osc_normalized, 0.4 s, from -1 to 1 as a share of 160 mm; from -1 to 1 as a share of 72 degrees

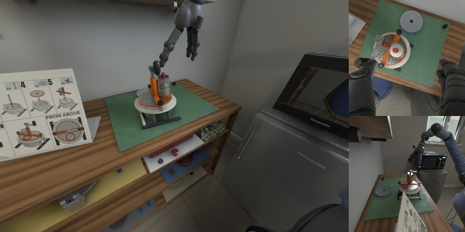R 660 -143 287, 30 20 -93, 57 -82 0, 152, tips 0 -88 178, 15 91 178, -15 90 178. Base. Camera 139 -23 388, 78 -15 -61, -20 -98 0

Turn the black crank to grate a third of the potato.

[0.083, 0.480, 0.003, 0.000, 0.000, 0.000, -1.00, 0.000, -0.026, -0.008, 0.000, 0.000, 0.000, 0.000, 0.000, 0.000, 0.000, 0.000, 0.000]
